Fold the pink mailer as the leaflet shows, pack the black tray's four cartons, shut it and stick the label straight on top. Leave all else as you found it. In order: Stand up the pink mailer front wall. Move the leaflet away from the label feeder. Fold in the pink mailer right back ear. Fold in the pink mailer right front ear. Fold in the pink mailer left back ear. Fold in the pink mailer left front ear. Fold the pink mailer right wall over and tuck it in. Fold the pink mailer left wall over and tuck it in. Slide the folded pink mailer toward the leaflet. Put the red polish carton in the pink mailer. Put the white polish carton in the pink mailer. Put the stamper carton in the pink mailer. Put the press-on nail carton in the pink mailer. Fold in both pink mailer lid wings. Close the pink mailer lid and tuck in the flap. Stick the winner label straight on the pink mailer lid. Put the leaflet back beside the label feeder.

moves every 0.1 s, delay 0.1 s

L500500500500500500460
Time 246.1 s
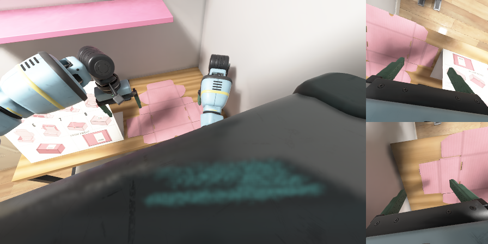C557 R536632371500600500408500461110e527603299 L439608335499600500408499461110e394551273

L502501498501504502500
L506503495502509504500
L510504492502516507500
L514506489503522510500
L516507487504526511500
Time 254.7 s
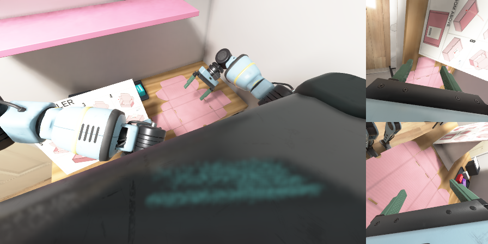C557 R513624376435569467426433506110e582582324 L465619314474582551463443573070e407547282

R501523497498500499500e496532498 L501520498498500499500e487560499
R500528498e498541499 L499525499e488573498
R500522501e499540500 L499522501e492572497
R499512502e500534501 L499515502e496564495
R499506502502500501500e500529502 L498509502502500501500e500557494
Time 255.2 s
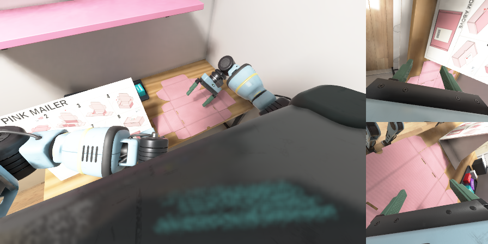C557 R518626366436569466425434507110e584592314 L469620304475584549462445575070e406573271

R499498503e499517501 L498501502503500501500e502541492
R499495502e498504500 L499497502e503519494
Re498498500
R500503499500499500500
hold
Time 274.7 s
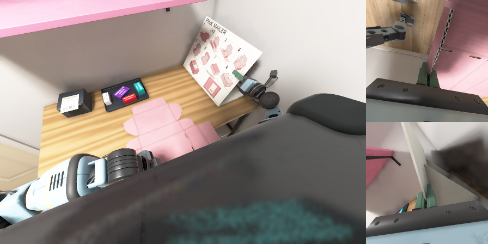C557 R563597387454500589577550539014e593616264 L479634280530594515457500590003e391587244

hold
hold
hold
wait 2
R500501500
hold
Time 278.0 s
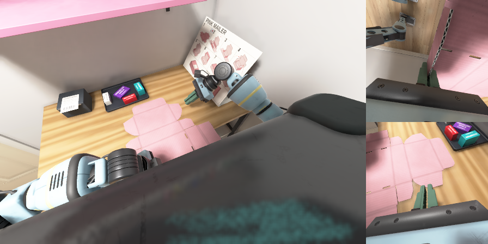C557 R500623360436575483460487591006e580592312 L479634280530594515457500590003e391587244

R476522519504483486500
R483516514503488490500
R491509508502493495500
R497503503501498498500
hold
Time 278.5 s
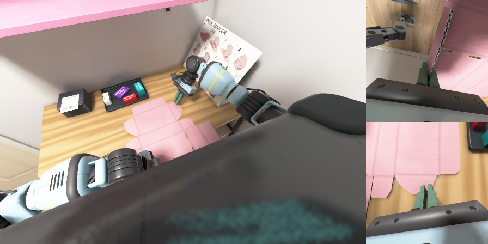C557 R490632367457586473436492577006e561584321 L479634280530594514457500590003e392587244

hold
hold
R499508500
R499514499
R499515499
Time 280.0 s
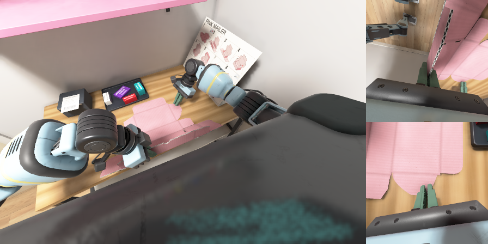C557 R490636368457586474437491577006e559585321 L472606293532594510458505591003e389572254

L483485543499498498500
L482491543498498498500
L482497544497499498500
L482504544496499498500e507493511
L482511543496498498500
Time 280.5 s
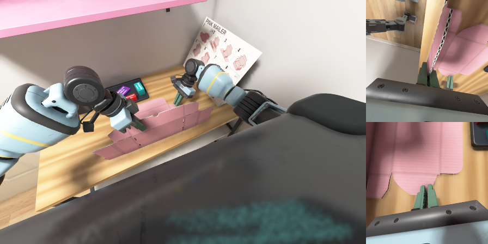C557 R490636368457586474437492577006e559585321 L463600314536593502459514590003e391566260

L483519541496498498500
L485524537496498498500
L488527530496499498500
L491526521497499498500
L496519511498499499500
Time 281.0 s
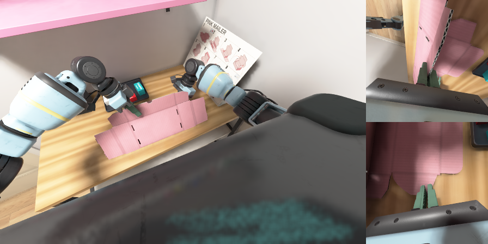C557 R490636368457586473437492577006e559585320 L454608331539592496459522588003e398566266

L501511501
L505500492501500501500
L509492483502500501500
L514487472503500502500
R500510500 L518485463505500503500e482498485
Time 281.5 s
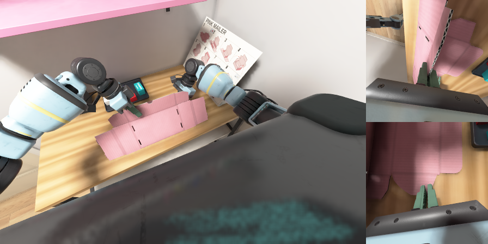C557 R490636368457586473436492577006e559585321 L457604325538593500457517589003e395566263

R501501500 L520489458505501503500e483499485
R503492501 L521496456505501503500e487503486
R513483508501500500500 L521504455505501503500
R522478515502498500524 L521511454505501503500
R523484514505490499500 L521520456504500502500
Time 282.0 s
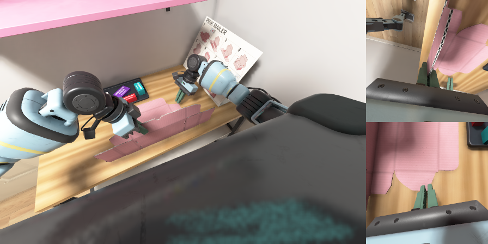C557 R495629371458587474436491576011e563583322 L469601301532594511457504590003e388568256

R517490512510482499500 L518529462503500502500
R510495508513478498500 L510539478
R506497506514476498500 L503546494500500501500
R505498504515475498500 L494544512
R505498503515475498500 L488538525
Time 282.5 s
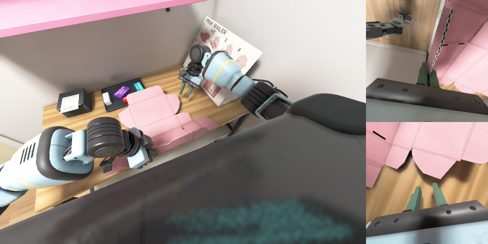C557 R501626375470593481411479540030e565578324 L473621293531594515457500590003e389579249

R504498503514476498500 L487530528
R504498504514476498500 L489525523
R505498504515475497500 L490520519500500500500
R504498503515475498500 L492517517
R504498503514476498500e514496501 L496510510
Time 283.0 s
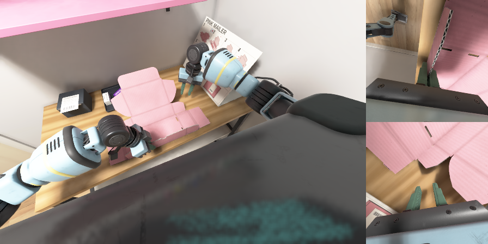C557 R504624377479598497403479488030e570577324 L467633306531594515457500590003e391582249

R504498503513477498500 Le500498502
R504498503511481498500
R502500503508487499500
R501501502504493500500
hold
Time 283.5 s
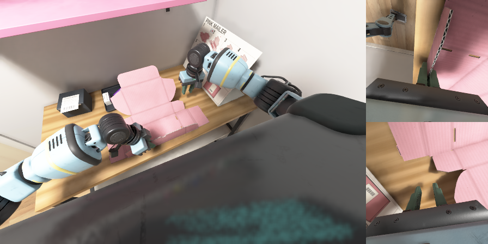C557 R505623378481598508411486456030e575576324 L467633306531594514457500590003e391581250

hold
hold
hold
hold
R499501501
hold
R500501501
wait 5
R505512504497500496540
R510522506493500492540
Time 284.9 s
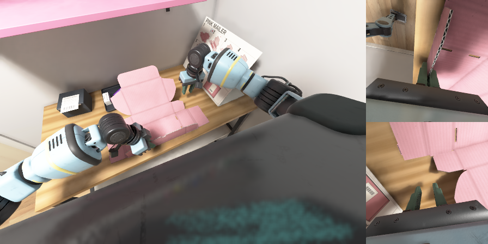C557 R506624378481598508411486456030e574576325 L467633307531594514457500590003e391581250

R506526501492500491540
R501522493494500492539
R502511484498500496500
R504497478503500501500
R502488474508500503500
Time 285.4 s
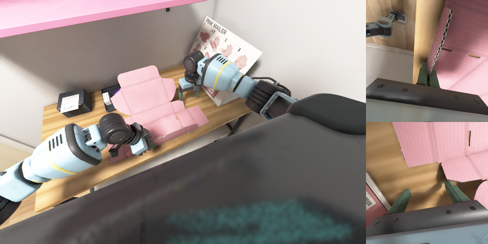C557 R509633375493600499410493457090e573578324 L467633306531594514457500590003e391581250

R496487469509500503500
R491488465507500500500
R488490465505500496500
R479496472502500496500
R470501481500500498500
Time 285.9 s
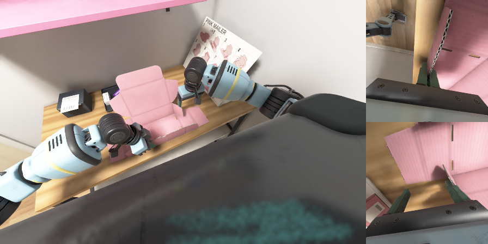C557 R505626357493599513410499457090e578581321 L467633307531594515457500590003e391581250

R470505492e474502504
R473508500e476500503
R480510506
R485510508
R492507506
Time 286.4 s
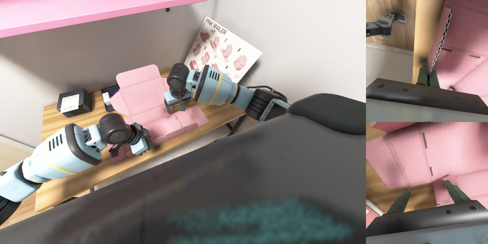C557 R491630355494599512410500457090e566582322 L467633307531594515457500590003e391581250

R498501501
R507493495499500499500
R515485489498500499500
R524477482497500499500
R531473476496500498520
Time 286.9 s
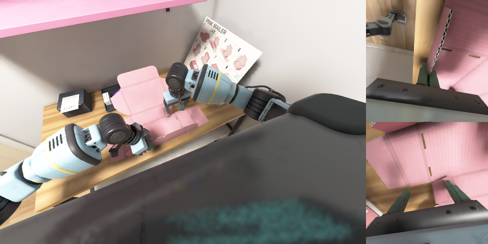C557 R495626352495599510410500457090e572581322 L467633307531594515457500590003e391581250

R538480473495500498500
R543490472495500498500
R547499472496500498500
R547504473496500498500e546494485
R544509475496500498500e544492483
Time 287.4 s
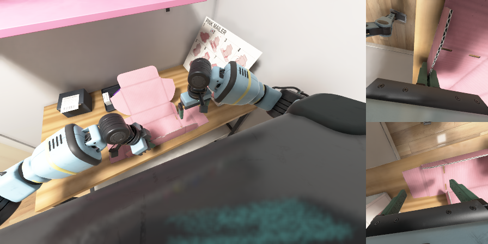C557 R517619337498600504410500457110e594579316 L467633307531594515457500590003e390581250

R537516479497500498500
R520526492
R503532506
R489522520
R480509528
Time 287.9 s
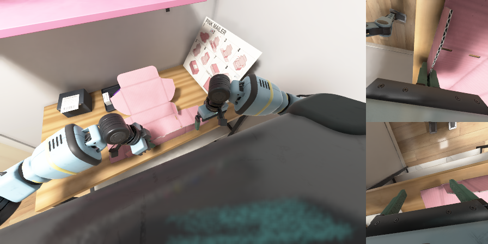C557 R529631333500600500410500457110e601581311 L467633307531594515457500590003e390581250

R471501525
R466500515
R464500501
R466500488
R475500481
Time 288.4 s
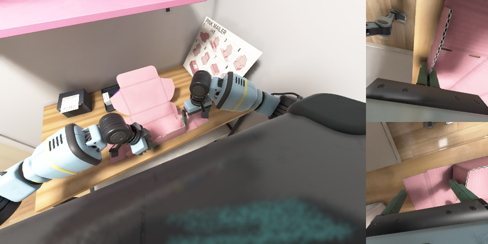C557 R512631340500600500410500457110e584585317 L467633307531594515456500590003e391581250

R484501478
R492501479
R496500482e500502499
R499500490
hold
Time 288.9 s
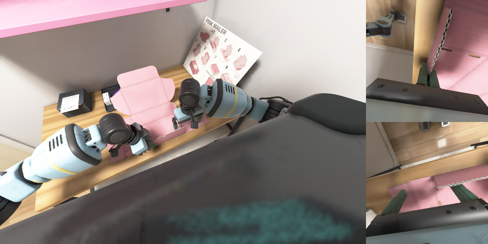C557 R506631330500600501410501457109e581587316 L467633306531594515458500591003e391581250

hold
R500501498
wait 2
R499499499
R499489502
R499477506499499500460e500485511
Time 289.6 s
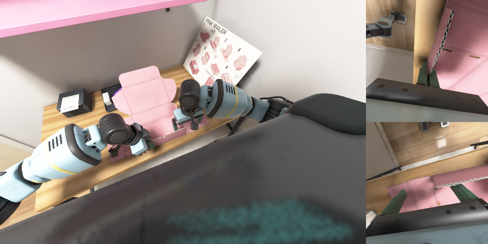C557 R506629329500600500410500457110e581587316 L467633306531594514458500591003e391581250

R500467513497503502460e503472517
R499463516494509504465e505467518
R496473514490516508500e508477510
R495488511486521511500e510494500
R495494510484524512500e511503495
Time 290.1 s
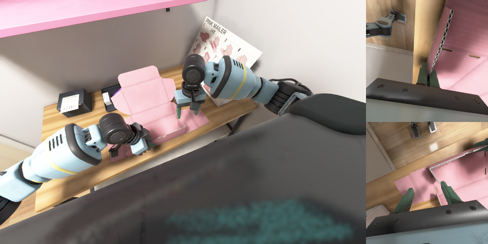C557 R504614336487598487403485479068e584575322 L467633307531594515457500590003e391581250

R495495509484524512500
R494495509485524511500
R494495510485524511500e509512490
R494495509485524512500e509514488
R494496509484524511500
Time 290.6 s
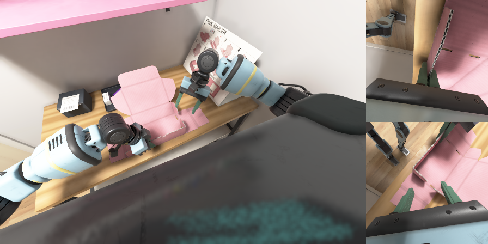C557 R501611341457586472412466532068e590581317 L467633307531594515457500590003e391581250

R491498509482523509500
R488500510479521508500
R485502509476517506500
R483503509474515504500
R482504509473514503500
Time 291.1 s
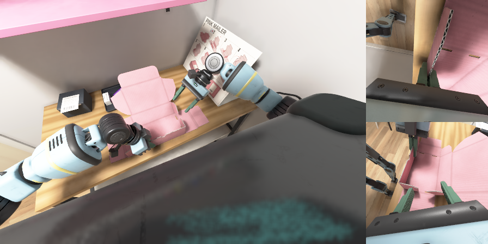C557 R494611346434564461436480574068e586587315 L467633307531594515457500590003e391581250

R482505509473514504500
R483505509474514504500
R485506508476513503500
R489510505483509502500
R494517502491505501500
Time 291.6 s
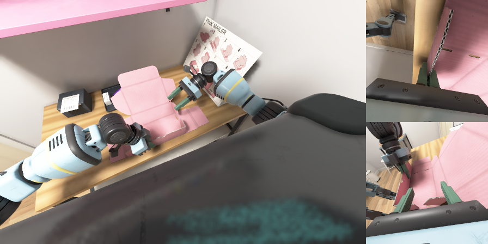C557 R486615350421540454455514588068e576592314 L467633307531594515457500590003e391581250

R498519500496503500500
R501518497499501500500
R504510491
R508505484
R511506478
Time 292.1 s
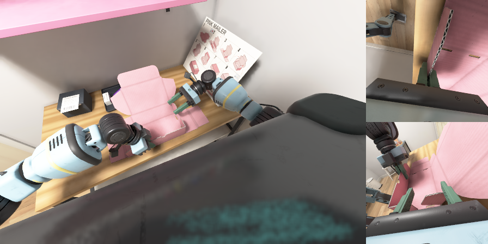C557 R487619347419538455458515589068e578595310 L467634307531594515457500590003e391581250

R511508477
R510512478
R509514481499499498500
R505516486507499502500
R501517490513499505500e512507488
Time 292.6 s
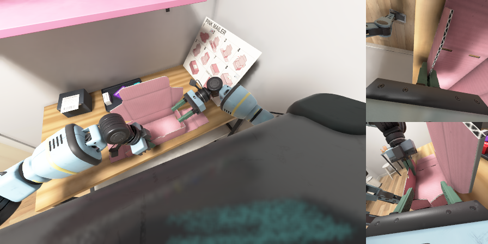C557 R491621338417538458458507590069e587599303 L467633307531594515457500590003e391581250

R500517490508499502500
R499517492502499498500
R500518492
hold
hold
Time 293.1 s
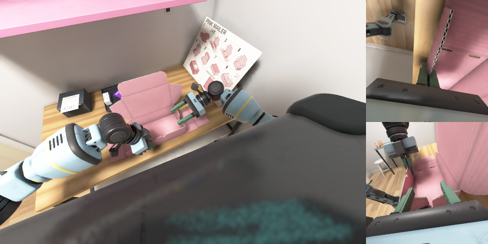C557 R490621337416537461458500591066e589600302 L467633307531594514457500590003e391581250

hold
hold
L500501501500500500500
hold
hold
hold
L500500501500500500500
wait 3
R504516495 L500500501500500500527
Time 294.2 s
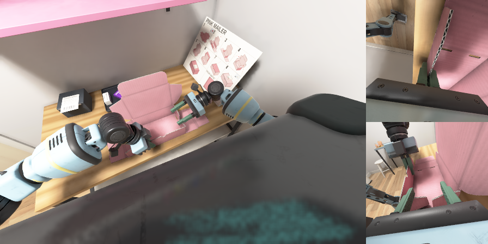C557 R490621336415537461458500591066e589600302 L467633307531594514457501590003e391581250

R504514495 L500499501
R504513495 L498491499500499501500
R504512495 L496480497
L494469496500499500500
L492464495499497500540
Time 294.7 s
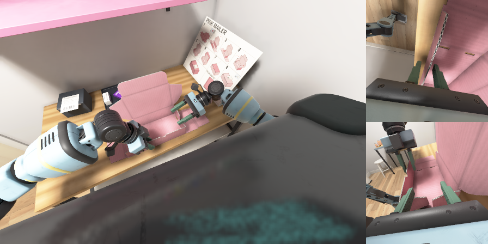C557 R491621336416537461458500591067e590599301 L465625305530594514456500590030e388577250

R503512495 L487473491496487502540
L482488487493477504540
L480496485492473504540
L480500485492471504537
L480501485492471504500
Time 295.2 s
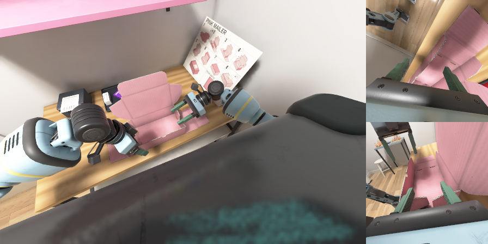C557 R491621336416537461458500591067e590599301 L455617299519597514424505564101e384574246

L480501485492471505500e494497493
L480501486492471505500e494497494
L480501486492471504500
L480501485491471504500
L480501486492471504500
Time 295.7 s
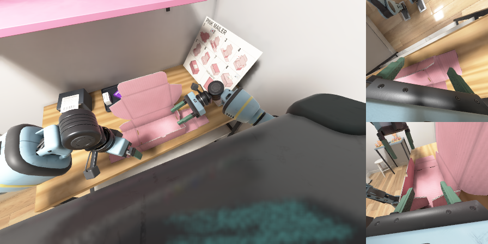C557 R491621336416537461458500591067e590599301 L444617290504600505401504513109e381573242

L482503487494471503500
L484505489496471501500
L485511492498472500500
L487519495499476500500
L491528502499486500500
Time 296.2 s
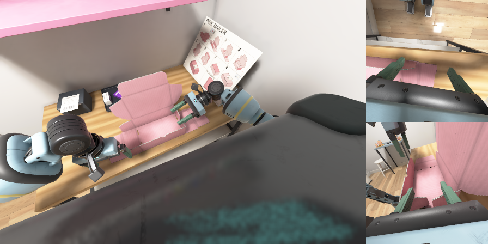C557 R491621336416537461458500591067e590599302 L435622285501600500408501461109e378576234

L494531511e503508498
L493521523e505503508
L493507533e508499517
L501501537
L512500535
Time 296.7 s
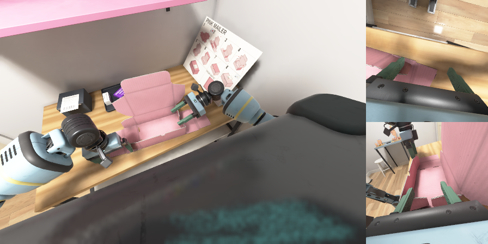C557 R491621336416538461458500591067e590599301 L432631297501600499409500457109e382578240

L523500528
L530500518
L530500507
L527500499
L521501493
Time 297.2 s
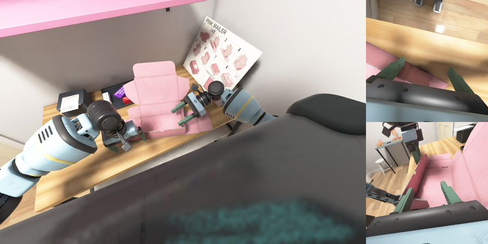C557 R491622336416538460457501590068e590599302 L446631305501600499409500458109e392581251

L516501491
L509501494
hold
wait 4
L499501500
L499502500
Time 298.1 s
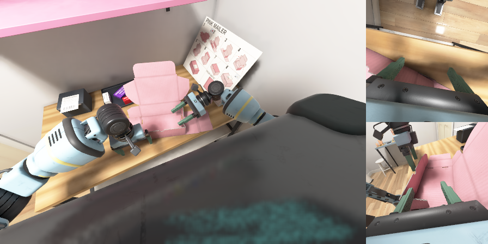C557 R491622336417538460457501590068e590599302 L451631303501600500409500458109e394583251

hold
hold
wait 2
L499498501
L495489504
L489479508
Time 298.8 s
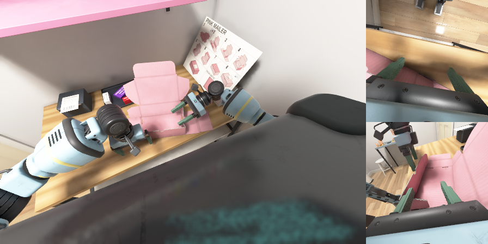C557 R491622336417538460457501590068e590599302 L450630303501600499409500458109e393582252

L477471510502499501500e486481500
L466470511505499501500e478478492
L455482507508500501500
L447497503512500502500
L444506504514500503500
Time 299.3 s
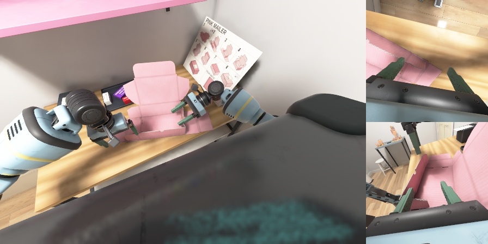C557 R491622336417538460457501590068e590599302 L432618307499600509410503457109e381573242

L448509510514500503500
R500509497 L460516524513500504500
L474522537511500505480
L490523542509499504500e511509515
L503519537507499503500
